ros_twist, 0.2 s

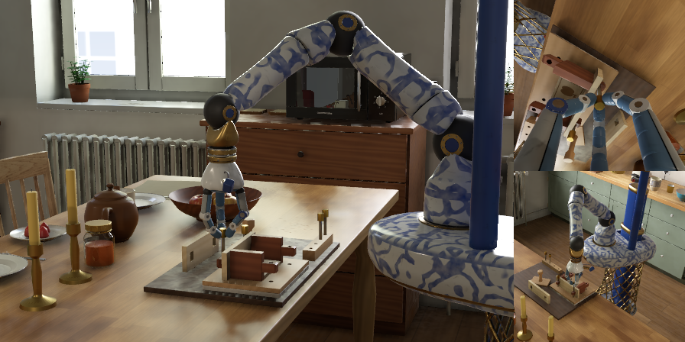R 442 313 136, 0 0 -100, 95 30 1, 10, tips 0 -13 146, 12 7 146, -11 6 146. Base. Camera -652 1617 586, 60 -78 -19, -79 -61 -1

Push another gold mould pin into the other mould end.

twist: {linear: {x: 0.001, y: 0.002, z: -0.050}, angular: {x: 0.00, y: 0.00, z: 0.00}}
gripper: {position: 0.000}
thumb: {thumb_x: 0.000, thumb_y: 0.000, thumb_z: 0.000}
index: {index_x: 0.000, index_y: 0.000, index_z: 0.000}
middle: {middle_x: -0.009, middle_y: -0.001, middle_z: 0.009}
cmd_vel: {linear: {x: 0.000, y: 0.000}, angular: {z: 0.00}}
